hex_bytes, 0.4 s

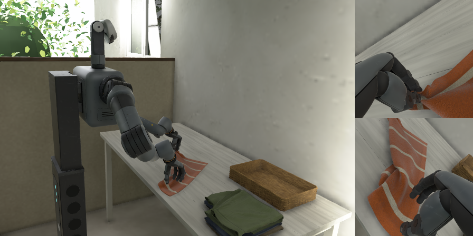R 0 683 1309, -8 100 -3, 61 7 79, 50, tips 17 14 124, 27 80 125, 6 80 125, -16 80 121. L 21 700 1760, 0 100 0, -61 0 -79, 0, tips 14 -36 123, 23 -47 124, 6 -52 127, -13 -47 121. Base. Camera 1548, 1 27 96, 100 -4 0

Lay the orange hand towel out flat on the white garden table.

87EBBD7347AF7BA7857A0800800800800800800800800800800800800800800800800800800FFF800800800800800800800800800800800800800800800
